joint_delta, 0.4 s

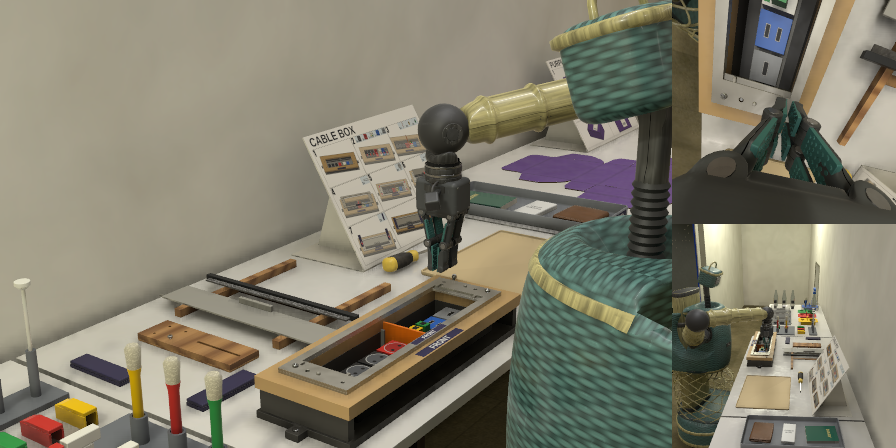R joints 134 46 64 124 119 82 143, 561 -144 120, 0 -1 -100, 96 27 0, 6. Torso joints 366. Base. Camera -621 964 698, 77 -57 -30, -60 -80 -2

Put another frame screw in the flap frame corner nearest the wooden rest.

R495540506480489536328513 B500500500
